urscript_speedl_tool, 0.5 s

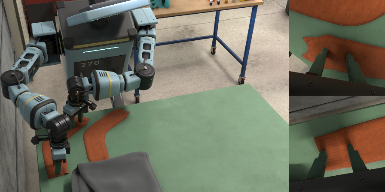R -347 1075 1002, -16 98 -5, -30 0 95, 43. L -313 1076 1277, -10 99 7, -57 -1 -82, 40. Base. Camera 1091, 0 59 81, 100 0 0

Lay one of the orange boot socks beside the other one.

speedl(in_tool([0.000, 0.013, 0.000, 0.00, 0.00, -0.01]), a=5) # right
rq_move(179) # right
speedl(in_tool([-0.001, 0.013, 0.001, 0.00, 0.00, 0.00]), a=5) # left
rq_move(181) # left
set_base([0.000, 0.000, 0.000])
